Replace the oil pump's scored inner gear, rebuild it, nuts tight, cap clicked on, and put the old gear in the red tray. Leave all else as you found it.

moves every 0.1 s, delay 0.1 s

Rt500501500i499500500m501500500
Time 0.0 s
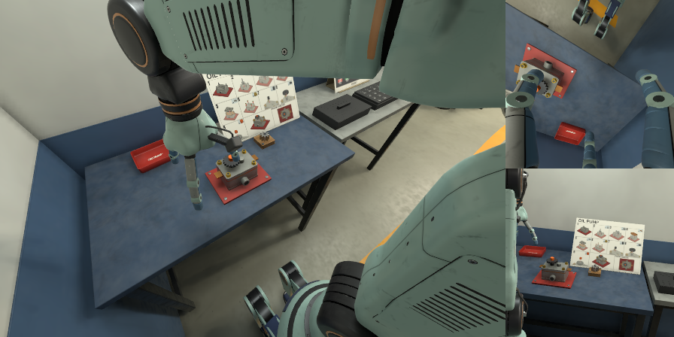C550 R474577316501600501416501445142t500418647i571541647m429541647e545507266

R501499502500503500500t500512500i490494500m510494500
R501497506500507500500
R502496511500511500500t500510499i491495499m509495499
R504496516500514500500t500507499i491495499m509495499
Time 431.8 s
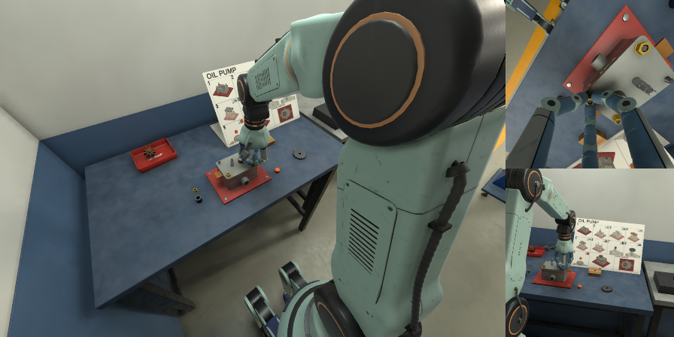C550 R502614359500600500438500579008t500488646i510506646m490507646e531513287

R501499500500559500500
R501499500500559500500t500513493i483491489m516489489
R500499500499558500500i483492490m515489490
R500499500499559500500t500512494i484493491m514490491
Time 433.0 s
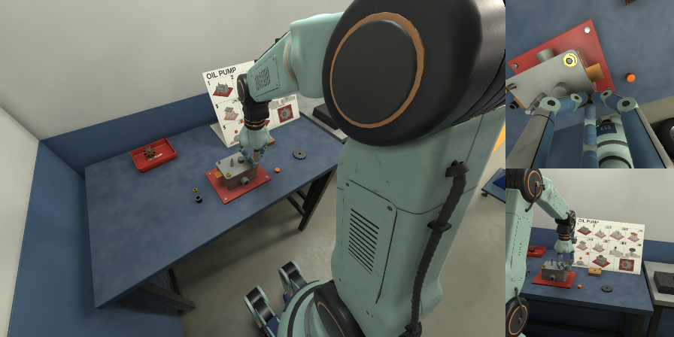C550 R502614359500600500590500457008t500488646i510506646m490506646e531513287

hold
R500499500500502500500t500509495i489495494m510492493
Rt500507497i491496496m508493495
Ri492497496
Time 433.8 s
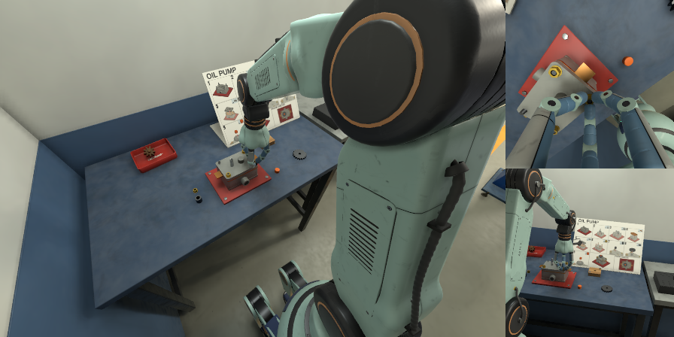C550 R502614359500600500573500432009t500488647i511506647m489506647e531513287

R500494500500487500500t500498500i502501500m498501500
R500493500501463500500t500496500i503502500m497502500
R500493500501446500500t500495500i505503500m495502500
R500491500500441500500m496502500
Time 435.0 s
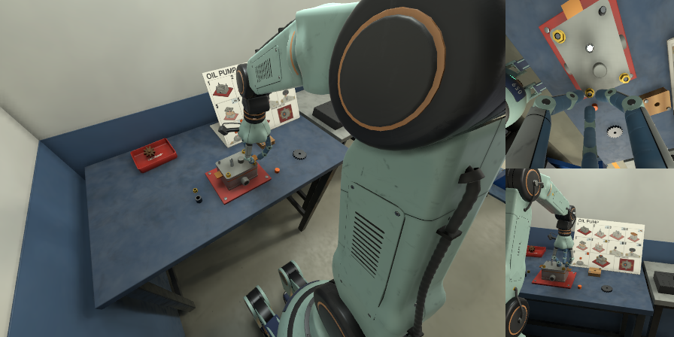C550 R502609359500600500527500596021t500481647i516509647m484509647e532512285

R500500500501441500500
R500501500501441500500
R500500500500441500500
R500500500500441500500
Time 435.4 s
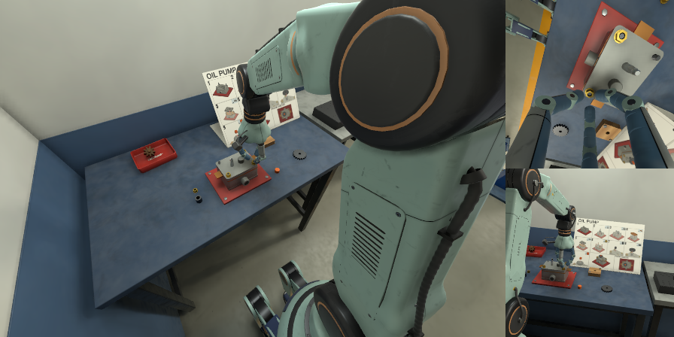C550 R502609359500600500442500581021t500481647i516509647m484509647e532512285

R500500500501441500500
R500500500501440500500
R500500500500440500500
R500500500500441500500
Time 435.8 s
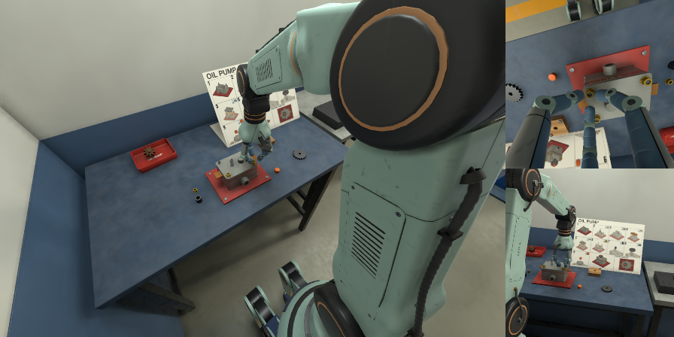C550 R502609359500600500400500506021t500481647i516509647m484509647e532512285

R500503500501441500500
R500508500501440500500
R500511500501440500500
R500511500501442500500
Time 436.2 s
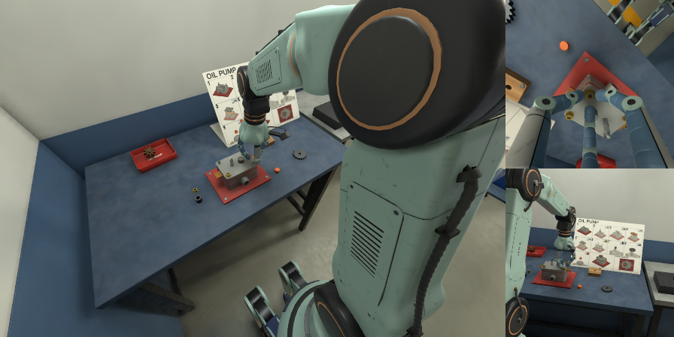C550 R502611359500600500434500425021t500481647i516509647m484509647e532513286

R500508500501455500500
R500504500500478500500
hold
hold
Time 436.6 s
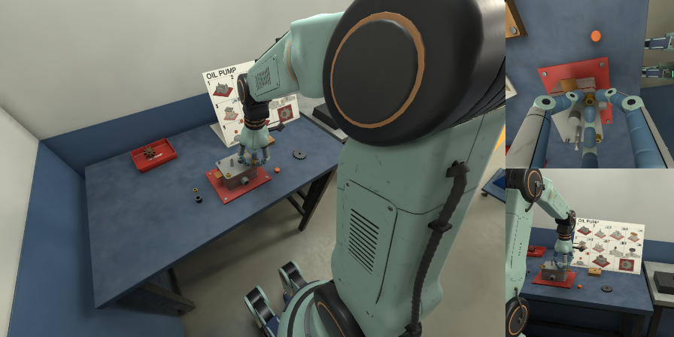C550 R502614359500600500491500400021t500481647i516509647m484509647e531513287

R500500500500502500500t500505500i495497500m505497500
R500500500500508500500
R500500500500528500500t500505500i495497500m505497500
R500500500500548500500t500504498i493496496m506496496
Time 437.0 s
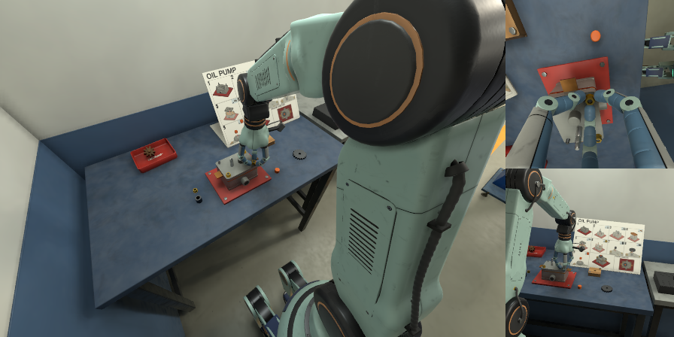C550 R502614359500600500487500401015t500485647i514508647m487508647e531513287

R500500500499557500500t500505497i491495495m507495495
R500500500499558500500t500509496i489495494m510493494
R500499500500558500500i489495495m510493495
R500499500500559500500t500509496i488494494m511492494
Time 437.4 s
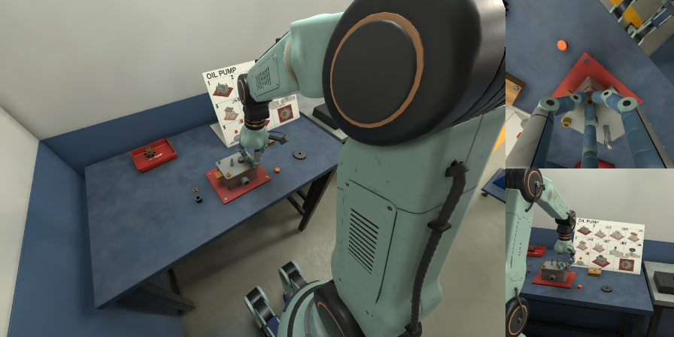C550 R502614359500600500427500432010t500487646i511506646m489507646e531513287

R500499500499559500500t500510495i488493493m512492493
R500499500499559500500t500511495i487493493m514491492
R500499500499559500500t500512494i486492492m515491491
R501499500499559500500i485492491
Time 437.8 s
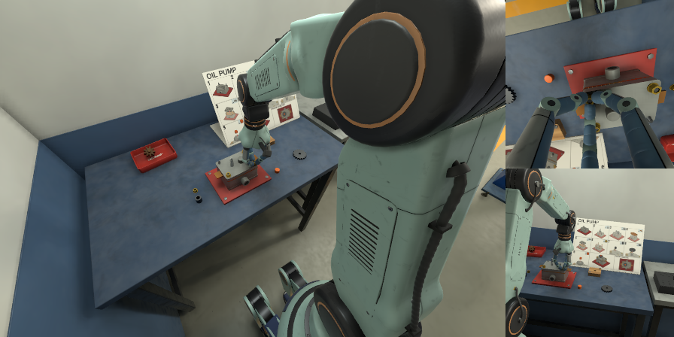C550 R502614359500600500401500513008t500488646i511506646m490506646e531513287

R501500500500559500500t500513493i484491490m516490489
R500499500500559500500i483491489m516489489
R500499500499559500500i484492490m515490490
R500499500499559500500t500512494i485492491m514490491
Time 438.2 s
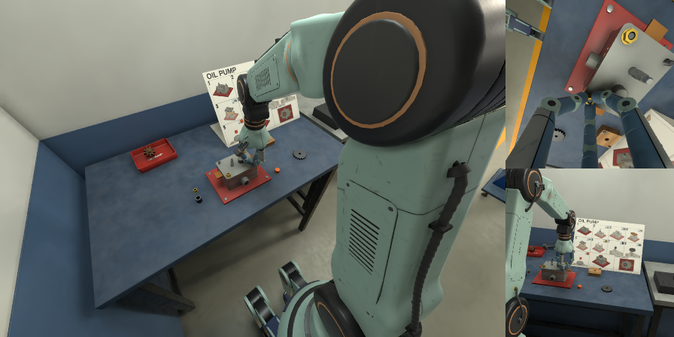C550 R502614359500600500458500591008t500488646i511506646m490506646e531513287

R500499500500559500500t500511494m514491491
R501499500500560500500i486493492m514491492
R501499500500559500500m513491492
R500499500500559500500
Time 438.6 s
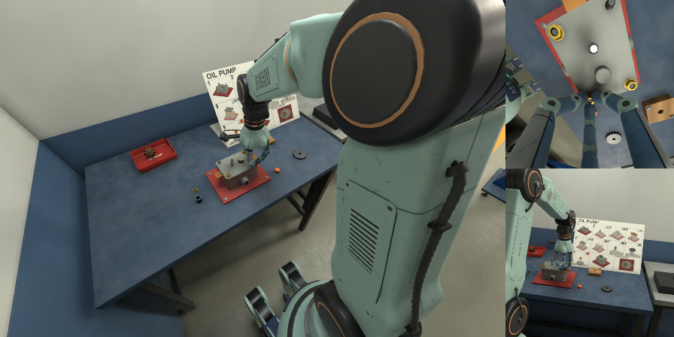C550 R502614359500600500544500590008t500488646i511506646m490506646e531513287

R500499500500558500500i487494492m513492492
R500499500499559500500
R500499500499559500500
R500499500500559500500
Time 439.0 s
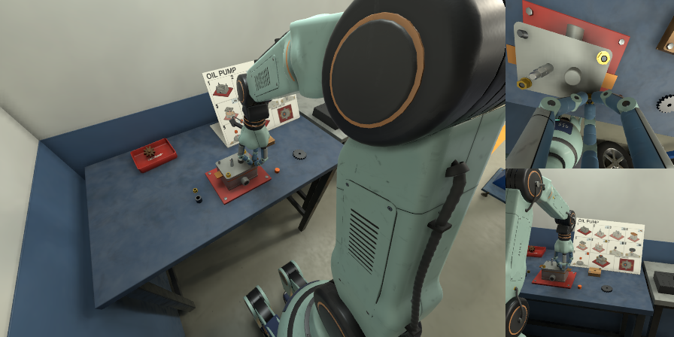C550 R502614359500600500597500522008t500488646i511506646m490506646e531513287

R500499500500559500500
R500499500500555500500
R501499500500534500500
R501499500500513500500t500512494i486493492m513490491
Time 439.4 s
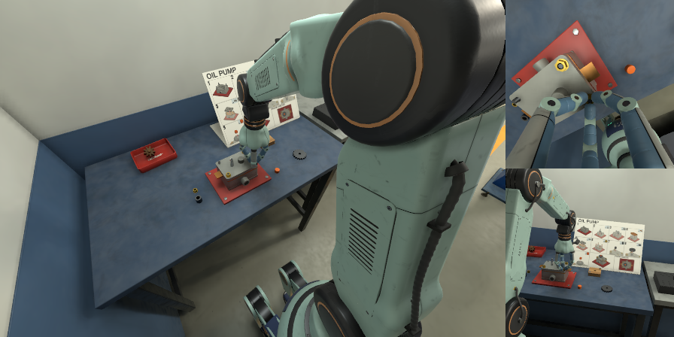C550 R502614359500600500580500440008t500488646i511505646m490507646e531513287

hold
hold
R500497500t500509496i489495495m510492494
R500494500500495500500t500503498i496498498m504497498
